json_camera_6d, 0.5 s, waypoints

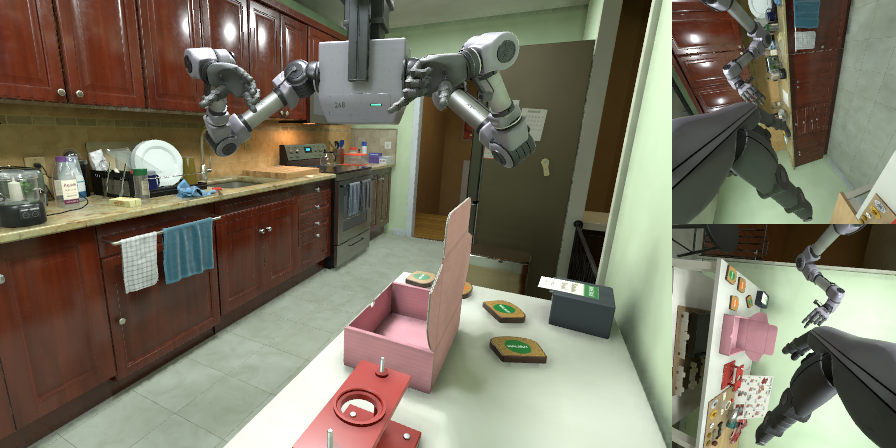R -256 -286 878, 4 72 -69, 100 0 6, 96, tips 15 -12 123, 26 105 124, 5 106 125, -16 106 122, -40 102 103. L 167 -249 760, -51 67 -54, 80 15 -58, 72, tips 15 12 123, 26 -105 125, 5 -43 74, -11 -40 66, -27 -38 60. Base. Camera 404, 2 -97 -24
{"right": {"position": [-0.256, -0.286, 0.878], "rotation": [-0.046, 0.695, 0.718, 0.998, -0.001, 0.064], "gripper": 0.096, "thumb": [0.015, -0.012, 0.123], "index": [0.026, 0.105, 0.124], "middle": [0.005, 0.106, 0.125], "ring": [-0.016, 0.106, 0.122], "little": [-0.040, 0.102, 0.103]}, "left": {"position": [0.167, -0.249, 0.760], "rotation": [0.301, 0.728, 0.616, 0.803, 0.154, -0.575], "gripper": 0.072, "thumb": [0.015, 0.012, 0.123], "index": [0.026, -0.105, 0.125], "middle": [0.005, -0.043, 0.074], "ring": [-0.011, -0.040, 0.066], "little": [-0.027, -0.038, 0.060]}, "base": [0.000, 0.000, 0.000]}

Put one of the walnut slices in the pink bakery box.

{"right": {"position": [-0.257, -0.207, 0.898], "rotation": [-0.045, 0.695, 0.718, 0.998, -0.001, 0.064], "gripper": 0.096, "thumb": [0.015, -0.012, 0.123], "index": [0.026, 0.105, 0.124], "middle": [0.005, 0.106, 0.125], "ring": [-0.016, 0.106, 0.122], "little": [-0.040, 0.102, 0.103]}, "left": {"position": [0.170, -0.159, 0.785], "rotation": [0.281, 0.705, 0.652, 0.831, 0.161, -0.533], "gripper": 0.072, "thumb": [0.015, 0.012, 0.123], "index": [0.026, -0.104, 0.124], "middle": [0.005, -0.043, 0.074], "ring": [-0.011, -0.040, 0.067], "little": [-0.027, -0.037, 0.060]}, "base": [0.000, 0.000, 0.000]}
